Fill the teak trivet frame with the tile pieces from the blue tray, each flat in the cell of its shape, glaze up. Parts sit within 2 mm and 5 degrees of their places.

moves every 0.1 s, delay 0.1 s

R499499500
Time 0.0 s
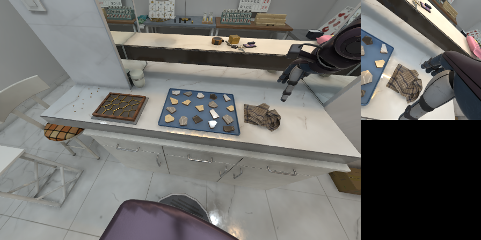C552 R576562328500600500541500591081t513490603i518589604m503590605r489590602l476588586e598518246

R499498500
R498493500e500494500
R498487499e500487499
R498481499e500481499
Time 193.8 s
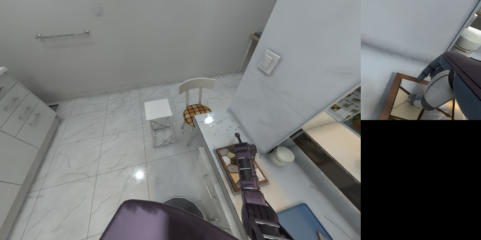C552 R594675330501593537600498503017t513519604i513560605m505538554r491535548l482535543e556625247

R499495500t499497501
R500490499t499491501i500505500m500500501r500500501l500500501
R504487493499498500500t500494500i500507500m500499504l500498502
R510487485496496499500m500500505r500499505l501498503
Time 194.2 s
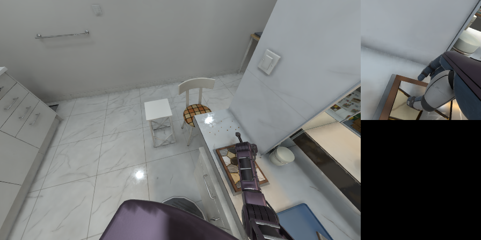C552 R594673330501593537600498503022t512515605i513561605m505538554r491535548l482535544e556625246

R516489476493496498500m500500505l501498503
R522492467491497497500m500500504
R527494458488499495500e521499474
R530495452485502493500m500500502r500500502l500500501e521497474
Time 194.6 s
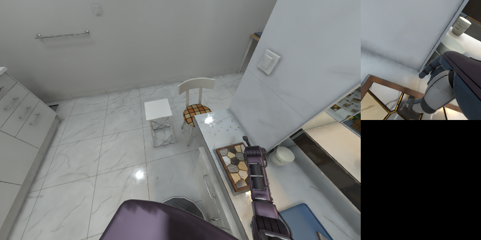C552 R600669321501596529600496509028t512511604i513567605m505537560r491534553l482532547e562626239

R531496450483504491500m500500501l500500501e510500478
R531497449482504491500l500500502e494505483
R529498449483503493500r500500501e485508484
R528498447484500494500e482508483
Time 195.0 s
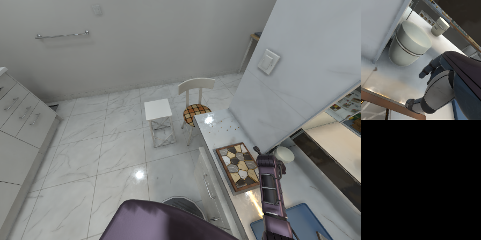C552 R615667297514599504599486507028t512511604i513567605m505537562r491534555l482532549e565626229

R529499445486494495500e484507476
R529501443487488497500e497502463
R529502443489482499500
R528502442490476501500
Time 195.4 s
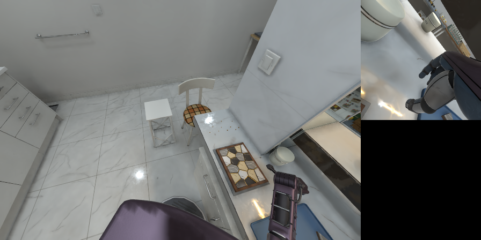C552 R628667274519597487596484521028t512511604i513567605m505537562r491534555l482532549e561628218

R526502443491471503500
R525502443491468503500
R524505442491468502500
R522509444492471501500
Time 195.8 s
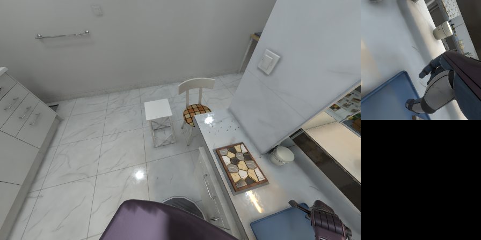C552 R639668250523596482579492561028t512511604i513567605m505537562r491534555l482532549e572617192

R518512451493478499500
R514515461495484497500
R509514473496490497500
R505510483497495498500
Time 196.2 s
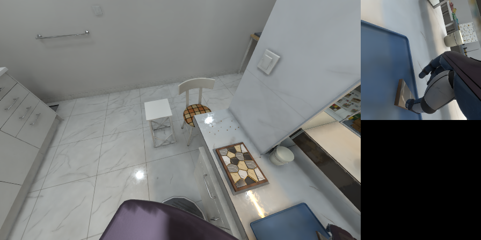C552 R646674231530593482558497582028t512511604i513567605m505537562r491534555l482532549e581599178

R502505492499498499500
hold
hold
hold
